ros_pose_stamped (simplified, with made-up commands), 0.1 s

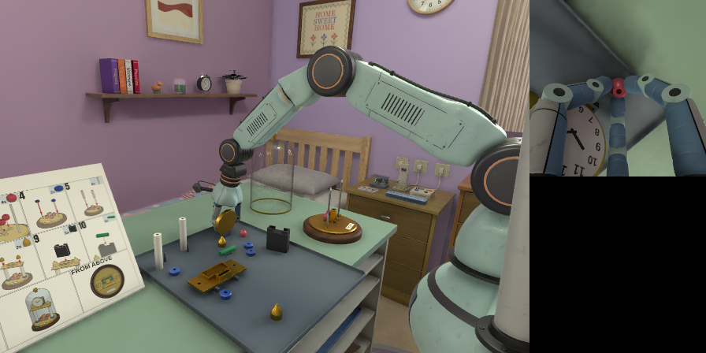R 662 98 874, 24 4 -97, 32 -95 5, 15, tips 0 -15 146, 14 8 145, -13 7 146. Base. Camera -68 681 1298, 66 -70 -27, -72 -69 3
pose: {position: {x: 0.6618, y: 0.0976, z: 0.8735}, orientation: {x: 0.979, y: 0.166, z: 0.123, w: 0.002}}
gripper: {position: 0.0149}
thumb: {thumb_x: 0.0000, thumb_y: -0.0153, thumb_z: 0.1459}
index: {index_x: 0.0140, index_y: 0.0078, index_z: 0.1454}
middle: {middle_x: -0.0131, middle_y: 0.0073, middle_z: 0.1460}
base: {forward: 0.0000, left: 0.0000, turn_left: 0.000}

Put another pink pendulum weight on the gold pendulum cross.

pose: {position: {x: 0.6616, y: 0.0972, z: 0.8862}, orientation: {x: 0.978, y: 0.166, z: 0.123, w: 0.002}}
gripper: {position: 0.0002}
thumb: {thumb_x: 0.0000, thumb_y: -0.0082, thumb_z: 0.1426}
index: {index_x: 0.0046, index_y: 0.0031, index_z: 0.1410}
middle: {middle_x: -0.0035, middle_y: 0.0019, middle_z: 0.1410}
base: {forward: -0.0002, left: 0.0002, turn_left: 0.000}
